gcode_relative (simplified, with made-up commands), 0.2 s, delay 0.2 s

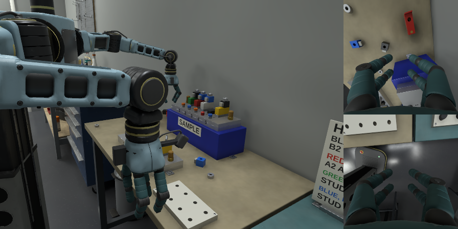R 296 -403 991, 0 0 -100, 27 -96 0, 32, tips 19 -24 131, 19 24 131, -19 24 131, -19 -24 131. L 509 395 990, -1 -2 -100, 100 3 -1, 32, tips 19 24 131, 19 -24 131, -19 -24 131, -19 23 131. Base. Camera 264 -788 1288, 20 93 -30, 98 -21 2

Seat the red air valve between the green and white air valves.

T1 G91 G1 X0.0 Y0.0 Z0.0 A0.0 B0.0 C0.0 S31.4
T2 G91 G1 X4.3 Y21.3 Z-16.5 A-0.2 B0.1 C3.3 S31.8
